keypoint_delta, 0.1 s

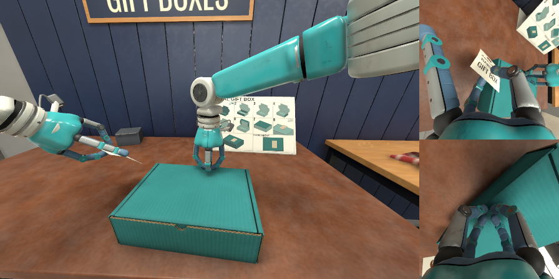R -2 234 364, 0 100 1, -8 1 -100, 13, tips 0 -13 123, 13 0 123, 0 13 123, -13 0 123. L -270 153 327, 34 67 66, 30 -74 60, 13, tips 0 12 123, 95 0 110, 0 -14 124, -94 0 111. Base. Head 0 22. Camera 332, 0 37 93, 100 0 0

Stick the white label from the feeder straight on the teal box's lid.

R501502504500501504500501495t500500500i501500501m500499501r500500500 L500501501499503496502496502t500500500i502500498r497500497 B500500500
